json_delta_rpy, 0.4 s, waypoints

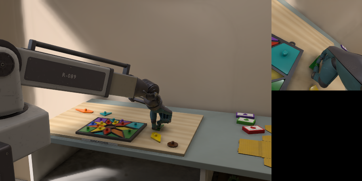R 696 -149 16, 0 0 -100, 100 -6 0, 0, tips 17 36 104, 19 59 104, 7 33 80, -8 30 72, -17 31 63. Base. Camera -396 -684 489, 83 49 -24, 51 -86 0

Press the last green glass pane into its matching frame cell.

{"arm": {"position": {"x": 0.3, "y": -0.1, "z": 10.3}, "thumb": {"thumb_x": -0.1, "thumb_y": 0.7, "thumb_z": -1.3}, "index": {"index_x": 0.2, "index_y": -3.7, "index_z": -1.7}, "middle": {"middle_x": 0.0, "middle_y": -0.1, "middle_z": -3.5}, "ring": {"ring_x": 0.0, "ring_y": -0.1, "ring_z": -4.5}, "little": {"little_x": 0.6, "little_y": 0.2, "little_z": -0.8}}}
